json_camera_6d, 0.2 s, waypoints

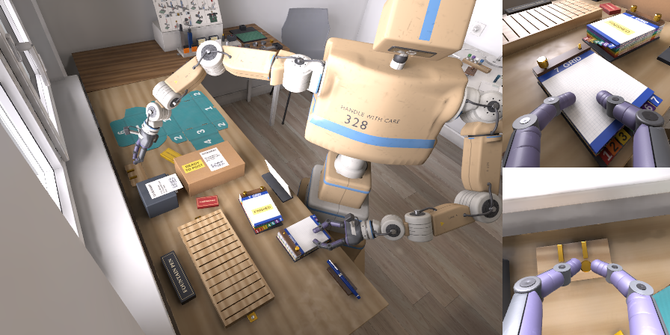R -454 -34 1161, -53 71 47, -35 -69 64, 10, tips 0 -14 145, 0 13 146. L 224 231 1003, -89 20 40, 15 -72 68, 24, tips 0 20 146, 0 -20 147. Base. Camera 914, 7 -69 -72
{"right": {"position": [-0.454, -0.034, 1.161], "rotation": [-0.769, -0.177, -0.614, -0.351, -0.686, 0.638], "gripper": 0.010, "thumb": [0.000, -0.014, 0.145], "index": [0.000, 0.013, 0.146]}, "left": {"position": [0.224, 0.231, 1.003], "rotation": [-0.429, -0.668, -0.608, 0.145, -0.716, 0.683], "gripper": 0.024, "thumb": [0.000, 0.020, 0.146], "index": [0.000, -0.020, 0.147]}, "base": [0.000, 0.000, 0.000]}

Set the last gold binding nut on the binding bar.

{"right": {"position": [-0.410, -0.001, 1.064], "rotation": [-0.695, -0.424, -0.581, -0.285, -0.579, 0.764], "gripper": 0.000, "thumb": [0.000, -0.007, 0.143], "index": [0.000, 0.003, 0.143]}, "left": {"position": [0.224, 0.236, 1.007], "rotation": [-0.444, -0.670, -0.596, 0.150, -0.711, 0.687], "gripper": 0.025, "thumb": [0.000, 0.020, 0.146], "index": [0.000, -0.020, 0.148]}, "base": [0.000, 0.000, 0.000]}
